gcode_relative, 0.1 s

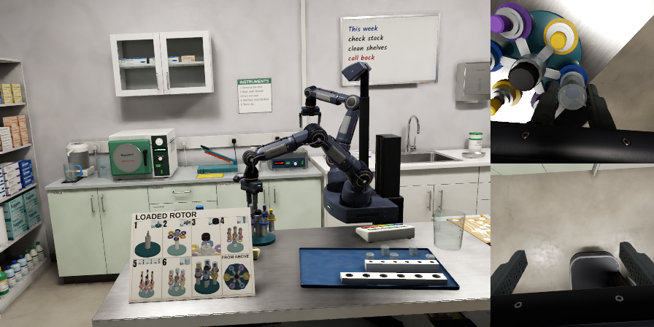R 170 -494 423, 1 -28 -96, -100 -4 0, 110. L 598 335 146, 0 0 -100, 56 -83 0, 31. Base. Camera 662 2105 690, -2 -98 -19, -100 3 -4

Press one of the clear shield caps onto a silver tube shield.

T2 G91 G1 X-0.4 Y-0.2 Z-0.3 A0.0 B0.0 C0.0 S0.0
